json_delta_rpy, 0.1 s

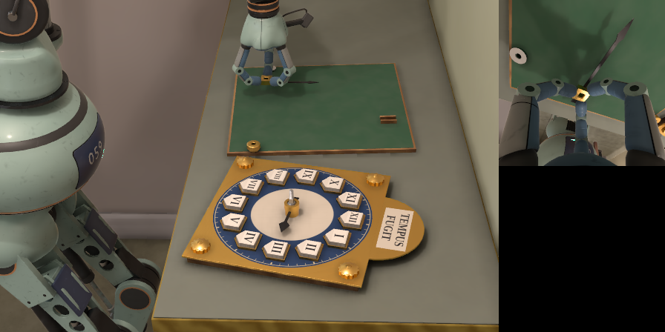R 378 179 38, -1 0 -100, 1 -100 0, 19, tips 0 -17 131, 16 8 133, -16 8 133. Base. Camera 597 -1147 781, -16 80 -57, 99 16 -5

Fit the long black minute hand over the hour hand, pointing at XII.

{"arm": {"position": {"x": 3.6, "y": -14.7, "z": 4.1}, "rotation": {"roll": 0.0, "pitch": 0.0, "yaw": -0.1}, "grip": 0.03}}
